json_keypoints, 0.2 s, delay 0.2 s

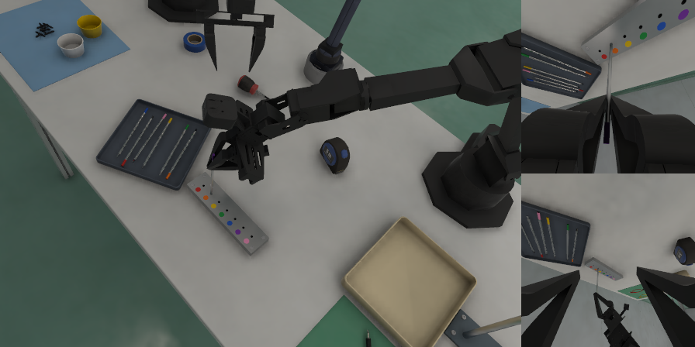R 306 -72 169, 41 40 -82, -70 71 -1, 66. L 495 45 127, 46 -44 -77, 68 73 -1, 3. Camera 785 295 713, -48 -25 -84, -63 77 14
{"right": {"points": [256.8, -120.1, 267.4, 336.8, -102.4, 169.8, 276.2, -41.3, 169.1]}, "left": {"points": [439.6, 97.0, 219.4, 502.6, 53.2, 126.4, 486.6, 36.0, 126.7]}}

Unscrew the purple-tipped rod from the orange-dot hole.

{"left": {"points": [420.8, 59.2, 219.8, 496.8, 55.8, 126.5, 493.6, 36.1, 126.7]}}
